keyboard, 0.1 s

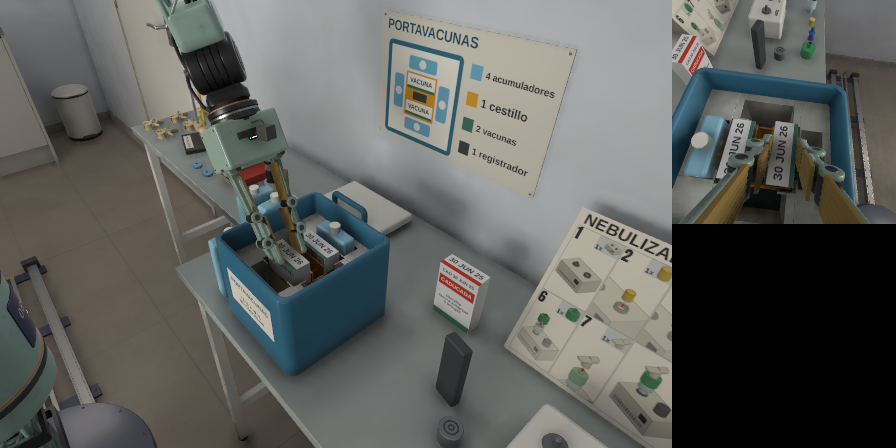R -102 516 632, 32 86 -39, -77 0 -63, 36. Camera 712, -1 59 80, 100 2 0

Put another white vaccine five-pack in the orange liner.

> f4 x2
